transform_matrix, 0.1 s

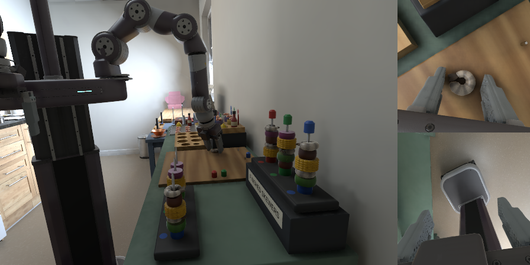R 309 -114 231, 0 0 -100, -26 -97 0, 94. L 211 541 31, -13 38 -92, 95 30 -1, 51. Base. Camera 921 -23 317, -81 55 -23, 57 82 -4
right matrix: 0.966 -0.258 0.000 0.309 -0.258 -0.966 0.000 -0.114 0.000 0.001 -1.000 0.231; gripper: 0.094
left matrix: -0.275 0.953 -0.130 0.211 0.876 0.304 0.375 0.541 0.397 -0.010 -0.918 0.031; gripper: 0.051
base: 0.000 0.000 0.000

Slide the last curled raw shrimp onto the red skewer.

right matrix: 0.966 -0.258 0.000 0.309 -0.258 -0.966 -0.001 -0.113 0.000 0.001 -1.000 0.231
left matrix: -0.276 0.953 -0.129 0.211 0.876 0.304 0.375 0.541 0.397 -0.010 -0.918 0.031; gripper: 0.032
